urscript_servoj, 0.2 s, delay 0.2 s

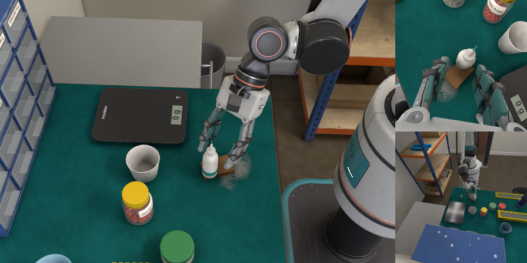R joints 1 24 163 25 74 122, 485 93 68, 29 40 -87, 81 -59 0, 56. Torso joints 17. Camera 526 600 784, 1 -61 -79, -100 -4 1
servoj([0.0194, 0.4150, 2.8437, 0.4314, 1.2854, 2.1230])
rq_move(136)
set_torso([0.017])

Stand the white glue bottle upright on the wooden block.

servoj([-0.0529, 0.4338, 2.8000, 0.4139, 1.2523, 2.1802])
